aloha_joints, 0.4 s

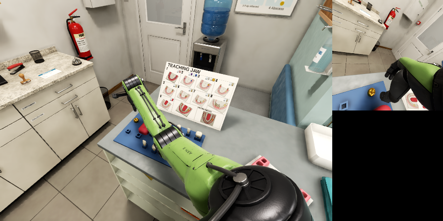R joints 47 17 64 -77 14, 698 -348 130, -2 -5 -100, 91 -40 0, 44, tips 15 17 124, 23 76 125, 7 76 125, -10 40 66. Torso joints 781. Base. Head -42 42. Camera 113 -56 663, 55 -50 -67, -67 -74 0
[0.828, 0.291, 1.115, -1.341, 0.246, 0.46, 0.015, 0.017, 0.124, 0.023, 0.076, 0.125, 0.007, 0.076, 0.125, -0.010, 0.040, 0.066, 0.781, 0.000, 0.000, 0.000, -0.732, 0.732]

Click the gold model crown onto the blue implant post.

[0.786, 0.276, 1.006, -1.190, 0.273, 0.45, 0.015, 0.017, 0.124, 0.023, 0.076, 0.125, 0.007, 0.076, 0.125, -0.010, 0.040, 0.066, 0.781, 0.000, 0.000, 0.000, -0.732, 0.732]
